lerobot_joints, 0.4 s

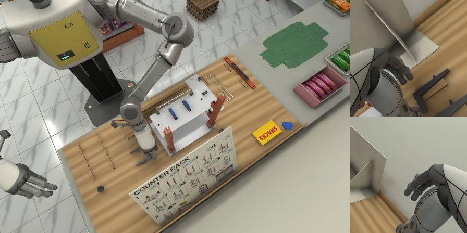R joints 115 90 -130 116 -9 -9 117, 659 -283 1058, 42 21 -89, 80 39 47, 57, tips 13 14 134, 26 87 136, 6 88 136, -11 44 72. L joints 91 44 -103 110 43 -60 102, 685 51 856, 3 0 -100, -100 7 -3, 54, tips 13 -16 134, 26 -86 136, 7 -86 135, -11 -44 71. Torso joints 631. Base. Camera 920 67 1701, -33 19 -92, 54 84 -2
{"right_j1.pos": 114.6, "right_j2.pos": 89.8, "right_j3.pos": -130.4, "right_j4.pos": 116.1, "right_j5.pos": -8.6, "right_j6.pos": -9.0, "right_j7.pos": 116.7, "right_grip.pos": 55, "right_thumb_x.pos": 12.7, "right_thumb_y.pos": 14.4, "right_thumb_z.pos": 134.0, "right_index_x.pos": 26.0, "right_index_y.pos": 87.4, "right_index_z.pos": 135.6, "right_middle_x.pos": 6.4, "right_middle_y.pos": 87.6, "right_middle_z.pos": 135.8, "right_ring_x.pos": -10.5, "right_ring_y.pos": 43.6, "right_ring_z.pos": 71.5, "left_j1.pos": 90.9, "left_j2.pos": 44.2, "left_j3.pos": -103.4, "left_j4.pos": 109.6, "left_j5.pos": 43.2, "left_j6.pos": -60.1, "left_j7.pos": 101.5, "left_grip.pos": 52, "left_thumb_x.pos": 12.9, "left_thumb_y.pos": -15.8, "left_thumb_z.pos": 133.9, "left_index_x.pos": 25.7, "left_index_y.pos": -85.7, "left_index_z.pos": 135.6, "left_middle_x.pos": 6.6, "left_middle_y.pos": -86.1, "left_middle_z.pos": 135.3, "left_ring_x.pos": -10.9, "left_ring_y.pos": -43.7, "left_ring_z.pos": 71.3, "t1.pos": 630.8, "forward.pos": 0.0, "left.pos": 0.0, "turn_left.pos": 0.0}

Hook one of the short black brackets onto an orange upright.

{"right_j1.pos": 114.6, "right_j2.pos": 89.8, "right_j3.pos": -130.3, "right_j4.pos": 116.1, "right_j5.pos": -8.7, "right_j6.pos": -9.0, "right_j7.pos": 116.7, "right_grip.pos": 55, "right_thumb_x.pos": 12.4, "right_thumb_y.pos": 14.9, "right_thumb_z.pos": 134.0, "right_index_x.pos": 26.0, "right_index_y.pos": 87.5, "right_index_z.pos": 135.6, "right_middle_x.pos": 6.6, "right_middle_y.pos": 88.3, "right_middle_z.pos": 135.8, "right_ring_x.pos": -10.5, "right_ring_y.pos": 43.4, "right_ring_z.pos": 70.8, "left_j1.pos": 89.6, "left_j2.pos": 43.7, "left_j3.pos": -103.3, "left_j4.pos": 109.0, "left_j5.pos": 41.9, "left_j6.pos": -60.2, "left_j7.pos": 102.4, "left_grip.pos": 52, "left_thumb_x.pos": 12.6, "left_thumb_y.pos": -15.8, "left_thumb_z.pos": 133.9, "left_index_x.pos": 25.7, "left_index_y.pos": -85.1, "left_index_z.pos": 135.6, "left_middle_x.pos": 6.6, "left_middle_y.pos": -86.0, "left_middle_z.pos": 135.3, "left_ring_x.pos": -10.9, "left_ring_y.pos": -44.0, "left_ring_z.pos": 71.0, "t1.pos": 630.8, "forward.pos": 0.0, "left.pos": 0.0, "turn_left.pos": 0.0}
